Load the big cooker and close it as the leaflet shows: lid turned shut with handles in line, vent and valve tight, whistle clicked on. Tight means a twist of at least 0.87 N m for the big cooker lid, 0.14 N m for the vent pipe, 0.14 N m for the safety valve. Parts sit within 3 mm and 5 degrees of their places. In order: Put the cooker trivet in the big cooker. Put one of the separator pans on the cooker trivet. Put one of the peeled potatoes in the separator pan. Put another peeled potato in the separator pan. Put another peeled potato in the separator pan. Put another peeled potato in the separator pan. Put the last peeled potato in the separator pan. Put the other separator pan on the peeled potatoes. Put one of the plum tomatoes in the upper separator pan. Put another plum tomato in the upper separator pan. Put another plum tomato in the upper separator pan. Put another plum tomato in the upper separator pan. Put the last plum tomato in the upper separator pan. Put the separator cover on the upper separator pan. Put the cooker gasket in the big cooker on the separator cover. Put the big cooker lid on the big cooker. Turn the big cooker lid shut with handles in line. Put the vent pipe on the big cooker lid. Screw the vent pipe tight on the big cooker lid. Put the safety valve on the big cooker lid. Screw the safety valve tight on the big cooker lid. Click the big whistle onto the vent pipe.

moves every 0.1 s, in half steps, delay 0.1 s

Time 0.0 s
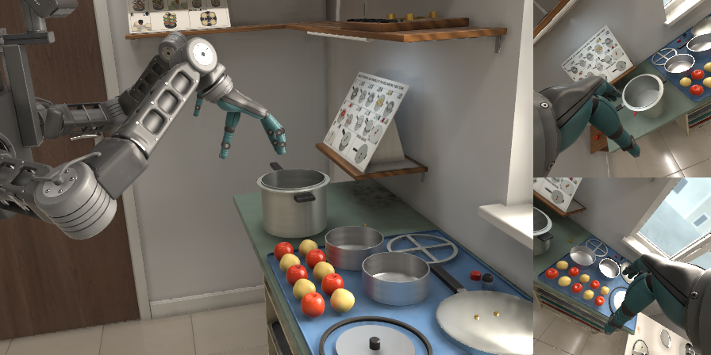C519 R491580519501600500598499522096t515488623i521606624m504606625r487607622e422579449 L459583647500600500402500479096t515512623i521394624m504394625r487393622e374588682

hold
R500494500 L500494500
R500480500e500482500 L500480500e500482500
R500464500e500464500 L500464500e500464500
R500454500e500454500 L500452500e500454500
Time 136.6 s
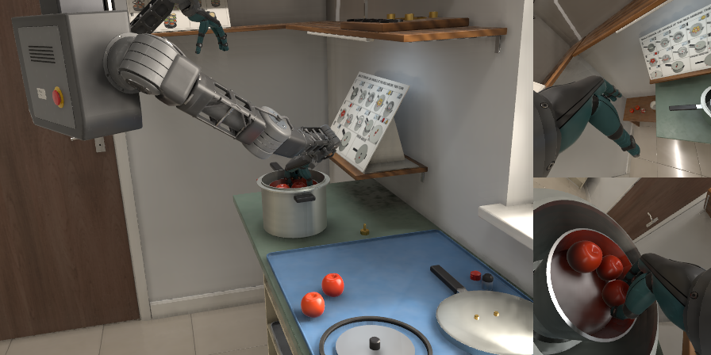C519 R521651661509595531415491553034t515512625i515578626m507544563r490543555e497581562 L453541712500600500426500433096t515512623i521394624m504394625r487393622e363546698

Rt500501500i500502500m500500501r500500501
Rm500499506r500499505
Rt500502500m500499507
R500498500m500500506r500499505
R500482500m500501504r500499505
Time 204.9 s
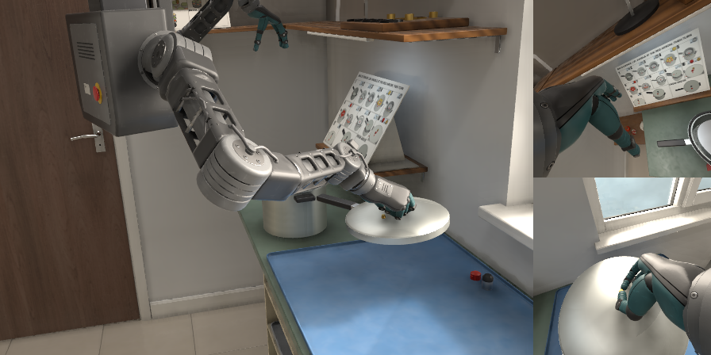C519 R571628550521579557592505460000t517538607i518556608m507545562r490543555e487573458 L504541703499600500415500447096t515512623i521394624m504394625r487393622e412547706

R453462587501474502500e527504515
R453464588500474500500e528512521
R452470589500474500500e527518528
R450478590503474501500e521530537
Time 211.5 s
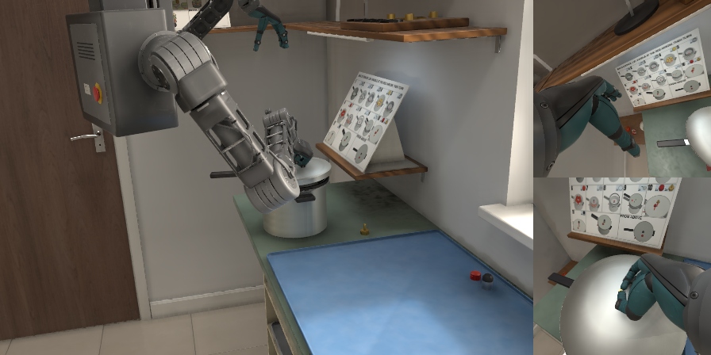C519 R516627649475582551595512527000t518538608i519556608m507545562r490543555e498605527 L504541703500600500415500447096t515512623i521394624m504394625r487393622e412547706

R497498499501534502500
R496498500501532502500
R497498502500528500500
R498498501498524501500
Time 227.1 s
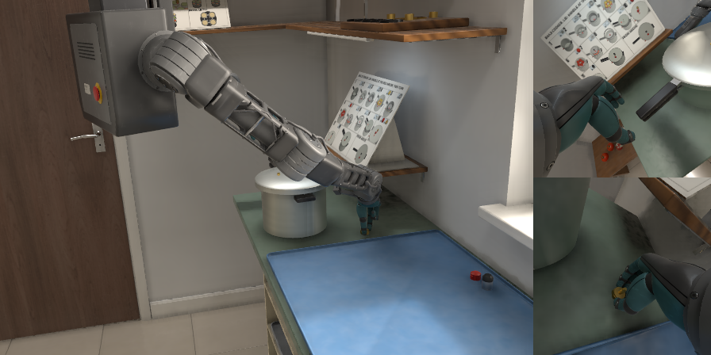C519 R569676628500600500532500595020t515530623i524566625m506565624r490541558e516589539 L492621713500600500400500496060t515491624i521416625m504416625r488415622e380558705

Rr500501498
R499496498t501509498i499492498m500496499
R499488498
R498468501500496500500
R496444505500494500500t501510497r500501500e522482467
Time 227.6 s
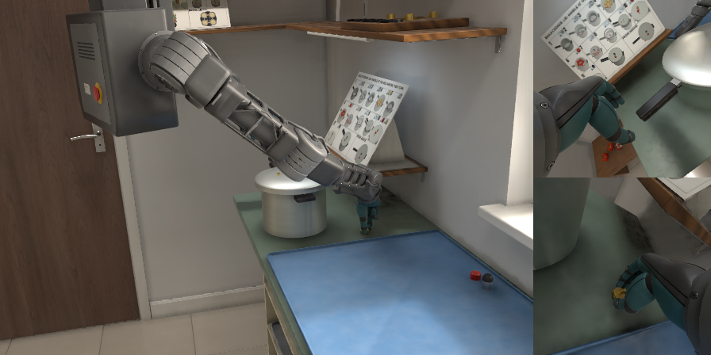C519 R569675627500600500531500595020t515530624i524565625m506564624r490542556e516589537 L492621713500600500400500496060t515491624i521416625m504416625r488415622e380558705

R491418505500490500500
R490400506500486500500t502511497i499492498
R488394507500484500500t502513497i499491498
R486392508501484502500t503514496i499490497m500496499
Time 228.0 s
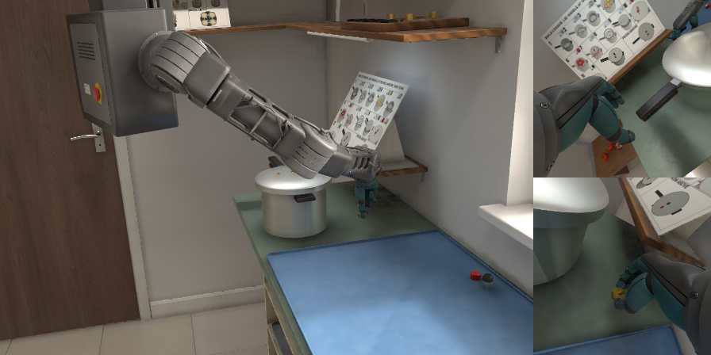C519 R567656629501600500523500597019t515530623i524565625m506563624r490543556e523583527 L492621713500600500400500496060t515491624i521416625m504416625r488415622e380558705

R486392508501484502500t503515496i498489497
R484394509498484501500i498488497m500495499
R479402512498484501500e524464493
R469416518501484502500t500509497m500495498e520468498
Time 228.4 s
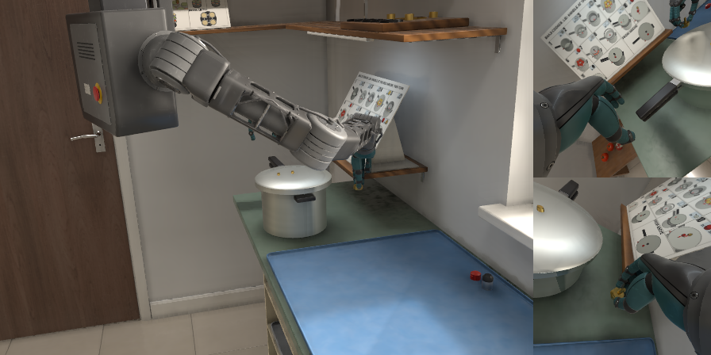C519 R564633630501600500512500599002t517541621i523557623m506560623r490543556e528576523 L492621713500600500400500496060t515491624i521416625m504416625r488415622e380558705

R453438522501484502500t499504499i500497500m500496499
R454464524500486500500t498492504i501502502m500500502r500497510
R476488514t498493504i501501502m500501503
Rt499496503i501499501m500499502
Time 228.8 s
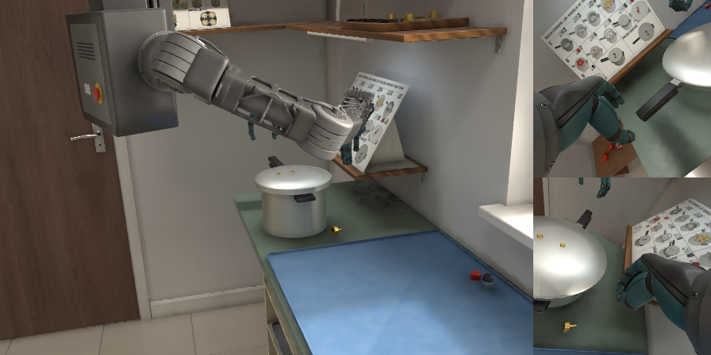C519 R556622634501600500502500600000t516543621i523555624m506556623r490542558e529573524 L492620713500600500400500496060t515491624i521416625m504416625r488415622e380558705

Rt500502501i500496500m500496500
Rt500504500i500495500m500495500
Rt500504500i500496500m500496500
R500500500t500502499i500499499m500499499
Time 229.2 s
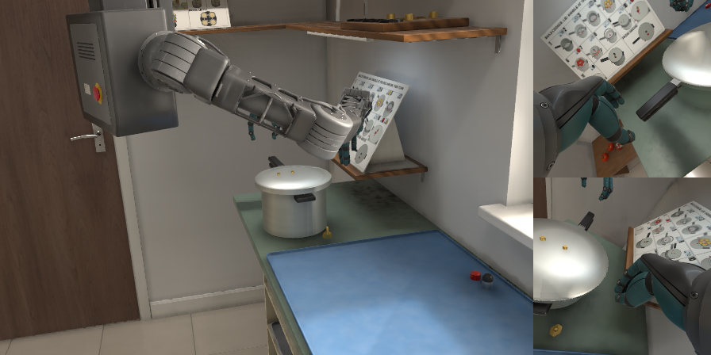C519 R555622634501600500501500600000t515540624i524553625m506554625r490540566e529573524 L492621713500600500400500496060t515491624i521416625m504416625r488415622e380558705

Rt501509497i499496498m500496498r500500498
Rt501516494i498493497m500494497r500500497
Rt501512496i498494498m500495498r500500497
Rt500501500i500498500m500499500r500500497
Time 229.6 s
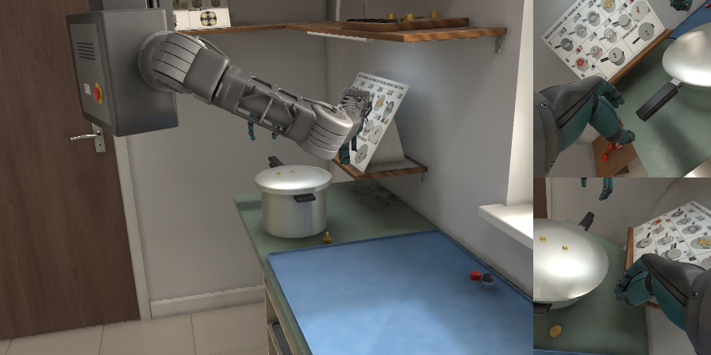C519 R555622634501600500501500600000t515544623i524551625m506551624r490540564e529573524 L492621713500600500400500496060t515491624i521416625m504416625r488415622e380558705

Rt500501500m499500500r500500497
R500508488500504500500t500499500i500501500m500502500r500500498
R498526469500512500500t500488501i501512501m500513501r500500502
R497544446500520500500t500474501i501523501m501522501r500500505
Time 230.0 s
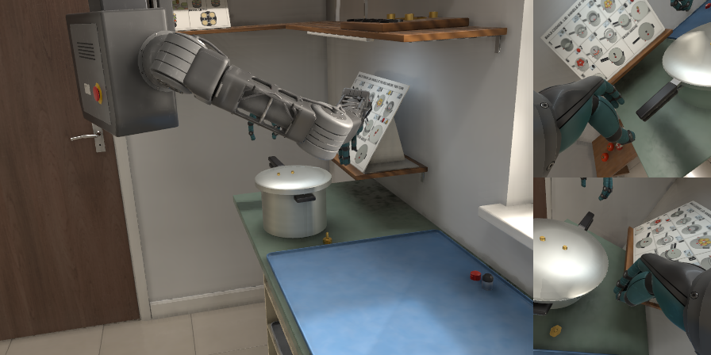C519 R555623634501600500502500600000t515543624i524552625m506552625r490540561e529574524 L492620713500600500400500496060t515491624i521416625m504416625r488415621e380558705

R499558429500528500500t500472500i500527500m500524500r500500505
R497568426500530500500m500518500
R489574432500526500500
R480580452500520500500t500497500
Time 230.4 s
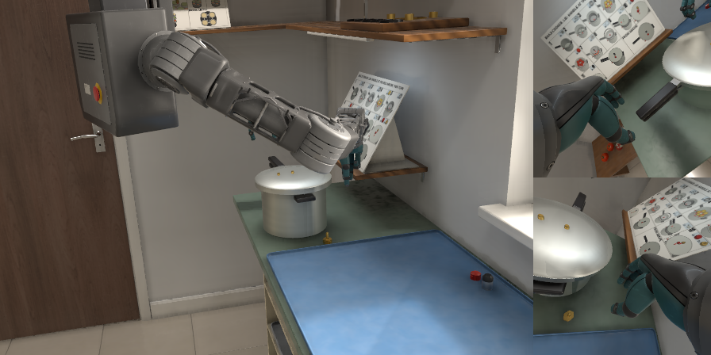C519 R555636618501600500523500597051t515514624i524580626m506580625r490540566e524579507 L492621713500600500400500496060t515491624i521416625m504416625r488415622e380558705

R470586476500512500500
R464592493
R462596501
R467586503
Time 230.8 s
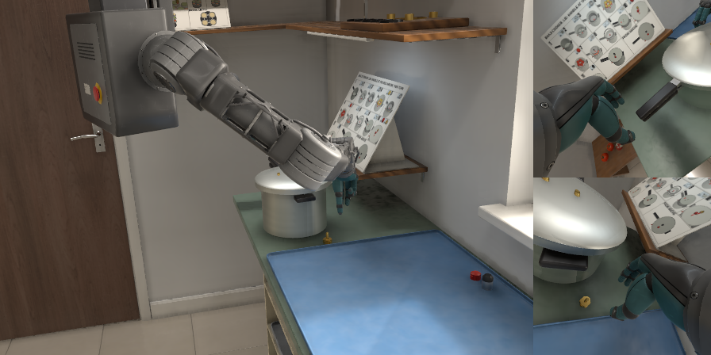C519 R548655614500600500530500595054t515512624i524581626m506582625r490540566e518586506 L492621713500600500400500496060t515491624i521416625m504416625r488415622e380558705

R476566502
R488540502
hold
hold
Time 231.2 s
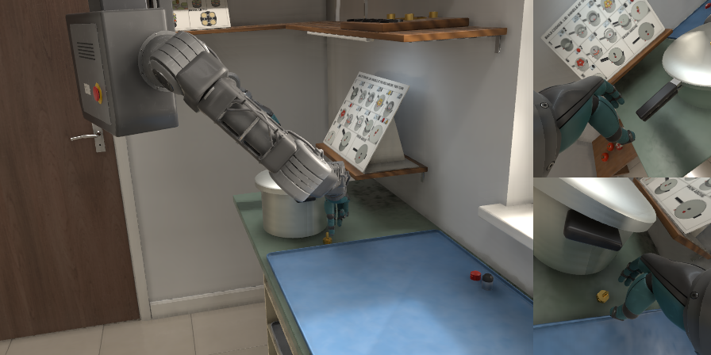C519 R544668614500600500530500595054t515512624i524581626m506582625r490540566e515590508 L492621713500600500400500496060t515491624i521416625m504416625r488415622e380558705

R500500500
hold
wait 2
R489520501t500506500i500495500m500495500
R478538501498502501500
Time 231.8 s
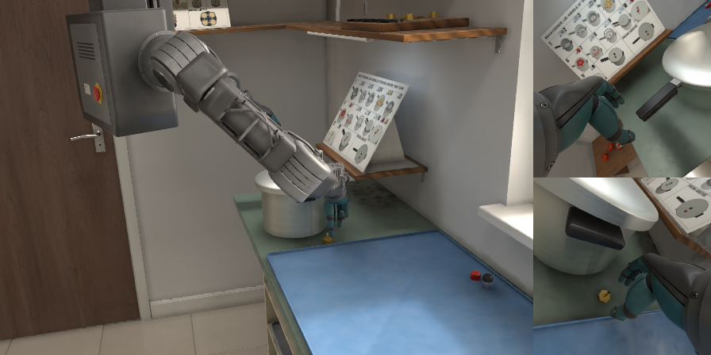C519 R544668614501600500530500595054t515512624i524581626m506581625r490540566e514591508 L492621713500600500400500496060t515491624i521416625m504416625r488415622e380558705

R473544501i500495500m500495500
R481534504t500504500i500494500m500495500
R491520500t500504500m500495500
Rt500499500i500499500m500499500
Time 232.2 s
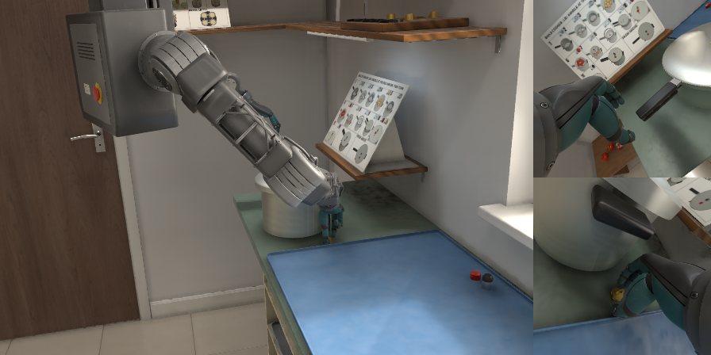C519 R539676615500600499531501595040t515519624i524574626m506574625r490540566e512594510 L492621713500600500400500496060t515491624i521416625m504416625r488415622e380558705

R500502500t500505499i499497499m500497499r500500499
Rt501511498i499493499m500494499r500500497e505494502
Rt501517497i499491499m500492498
Rt500498501i500501501m500501501r500500501
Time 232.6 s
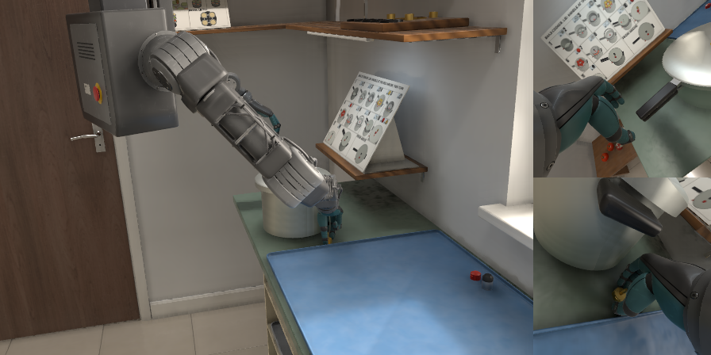C519 R539676615500600500531500595027t516527623i523568625m506569625r490540564e512593510 L492620713500600500400500496060t515491624i521416625m504416625r488415622e380558705

Rt499492502i501505501
Rt499491501i501506500m500505501
Rt500504500i501500500m500495500
Ri500499500m500495500
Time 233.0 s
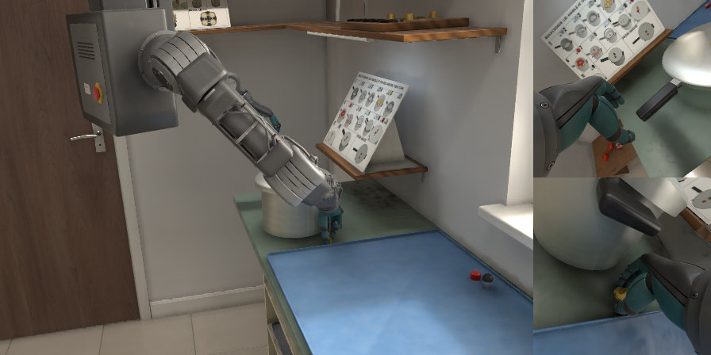C519 R539676615500600500531500595034t515522624i524571625m506571625r490540566e512593510 L492621713500600500400500496060t515491624i521416625m504416625r488415622e380558705

Rt500506500i499500500m500495500
Rt500505500m500495500
Rm500499500
Rt500502499i500498500m500499499
Rt500508497i500495499m500496498r500500498
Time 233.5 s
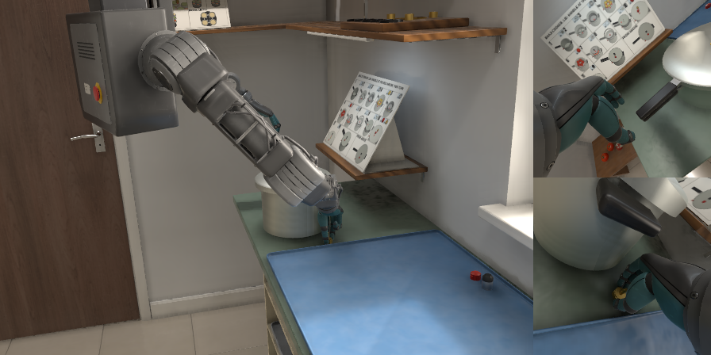C519 R539676615500600500531500595025t515529625i523571625m506566626r490540566e512593510 L492621713500600500400500496060t515491624i521416625m504416625r488415622e380558705

Rt501514495i500492498m500492497r500500497
Rt501515496m499491497
Rm499490497r500500497
Ri499495499r500500497
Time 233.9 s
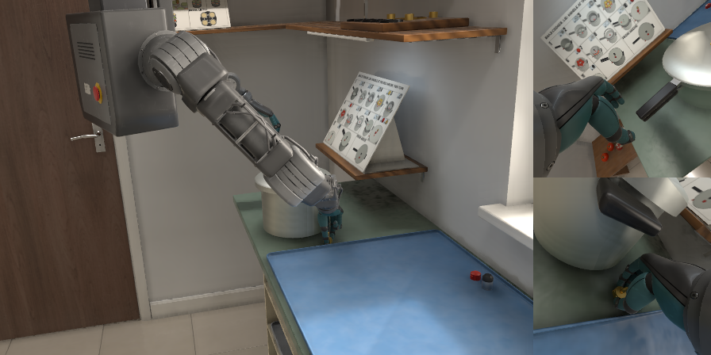C519 R539677615500600500531500595020t516531623i524567624m506566625r490540563e512593510 L492621713500600500400500496060t515491624i521416625m504416625r488415622e380558705

hold
Rr500501497
hold
hold
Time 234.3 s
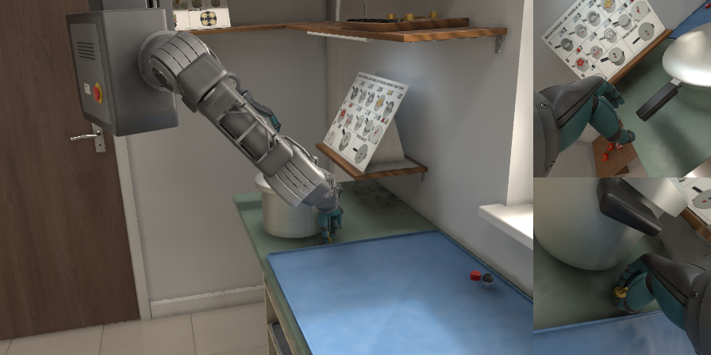C519 R539676615500600500531500595020t516531624i523567625m506565625r490541559e512593510 L492621713500600500400500496060t515491624i521416625m504416625r488415622e380558705

Rr500501498
hold
hold
Rt500514496r500501499
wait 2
R502496499
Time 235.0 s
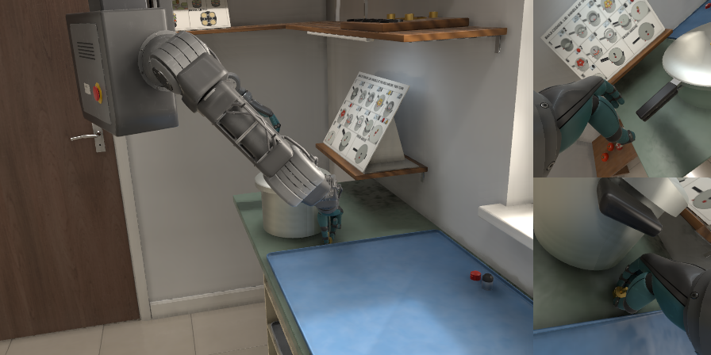C519 R539676615500600500531500595020t516531624i523567625m506565625r490543556e512593510 L492621713500600500400500496060t515491624i521416625m504416625r488415622e380558705

R505490497
R512478498
R520464498
R530440499
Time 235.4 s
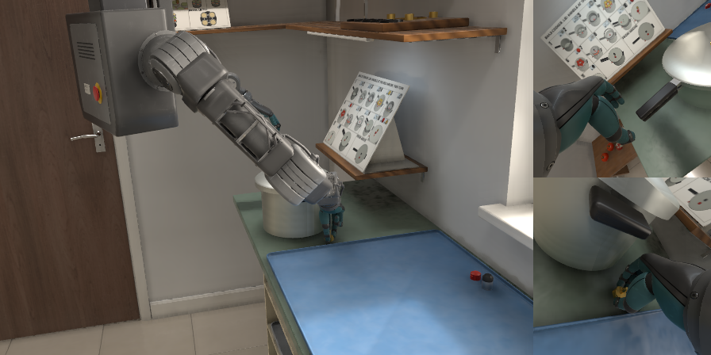C519 R541672614500600500531500595020t516531624i523567625m506565625r490543556e514591509 L492621713500600500400500496060t515491624i521416625m504416625r488415622e380558705

R537420497
R538406494
R535404496
R528404500501498502500
